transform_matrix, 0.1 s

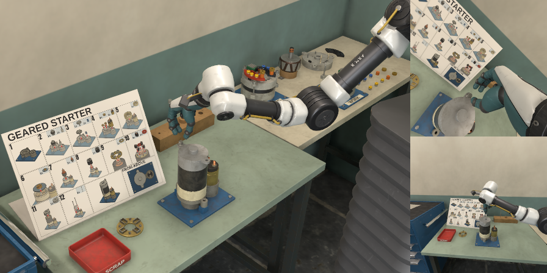R 551 -407 230, 1 -1 -100, 29 -96 1, 18, tips 15 30 125, 24 63 125, 6 64 125, -10 40 66, -21 39 60. Base. Camera 1203 754 1107, -44 -70 -56, -86 50 5
matrix: 0.956 0.293 0.006 0.551 0.293 -0.956 -0.006 -0.407 0.004 0.007 -1.000 0.230; gripper: 0.018; thumb: 0.015 0.030 0.125; index: 0.024 0.063 0.125; middle: 0.006 0.064 0.125; ring: -0.010 0.040 0.066; little: -0.021 0.039 0.060
base: 0.000 0.000 0.000

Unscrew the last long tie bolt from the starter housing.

matrix: 0.963 0.268 0.004 0.553 0.268 -0.963 -0.004 -0.403 0.003 0.005 -1.000 0.223
